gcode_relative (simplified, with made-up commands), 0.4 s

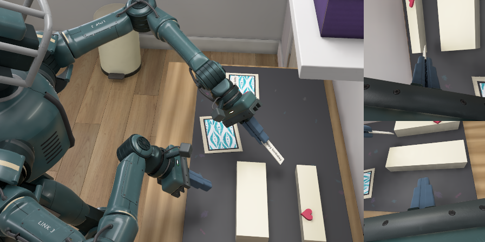R 490 -109 953, 76 7 -64, 10 -100 1, 0. L 639 28 971, 63 -42 -65, -54 36 -76, 2. Base. Camera 440 -876 1898, 0 72 -69, 100 0 -1

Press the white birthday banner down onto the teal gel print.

T1 G91 G1 X9.5 Y58.3 Z-10.0 A-0.1 B0.0 C3.3 S0.0
T2 G91 G1 X-38.5 Y47.0 Z-2.0 A0.3 B0.6 C-15.6 S0.2
